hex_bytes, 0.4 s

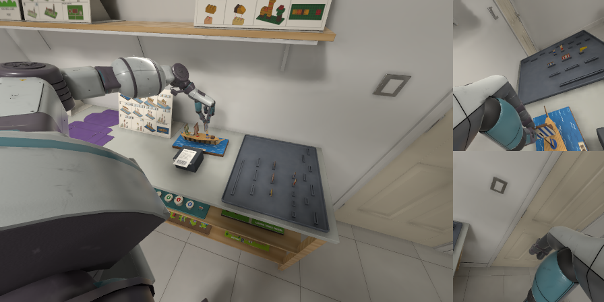R 556 144 94, 0 100 0, 74 0 68, 119, tips 21 -14 152, 30 130 154, 6 130 155. L -107 455 716, 2 100 -2, -100 2 2, 0, tips 21 -45 153, 25 -63 155, 9 -55 80. Base. Head 48 44. Camera 640, 0 69 72, 100 0 0

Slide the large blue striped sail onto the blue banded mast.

8008008008008008000008008008008008008008008008007FE7EE838800800800FFF800800800800800800800800800800800800800800
